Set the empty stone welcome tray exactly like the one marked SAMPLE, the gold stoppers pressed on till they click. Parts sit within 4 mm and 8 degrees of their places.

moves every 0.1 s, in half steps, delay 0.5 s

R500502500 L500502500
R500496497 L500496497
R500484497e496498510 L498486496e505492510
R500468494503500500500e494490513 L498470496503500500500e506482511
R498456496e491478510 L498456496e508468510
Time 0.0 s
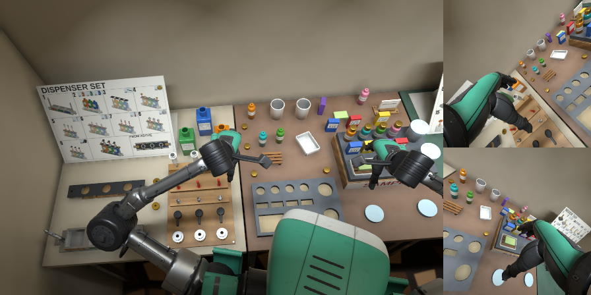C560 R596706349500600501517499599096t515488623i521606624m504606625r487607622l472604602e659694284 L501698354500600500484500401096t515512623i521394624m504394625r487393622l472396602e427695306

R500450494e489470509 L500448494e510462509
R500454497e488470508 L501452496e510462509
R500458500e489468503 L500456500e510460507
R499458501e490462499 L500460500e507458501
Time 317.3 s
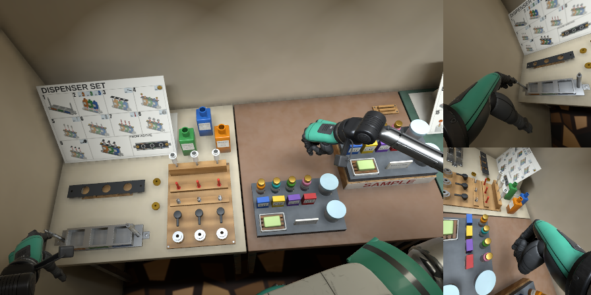C560 R558711365501600501418500557000t521544580i517548625m506543574r490540566l478539560e644667298 L388704291500600501556501417096t515512623i521394624m504394625r487393622l472396602e414676187

hold
hold
hold
hold
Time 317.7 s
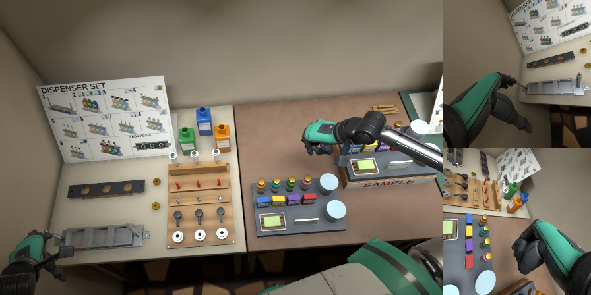C560 R558711365501600501418500557000t521544580i517548625m506543574r490540566l478539560e644667298 L388704291500600501556501417096t515512623i521394624m504394625r487393622l472396602e414676187

done
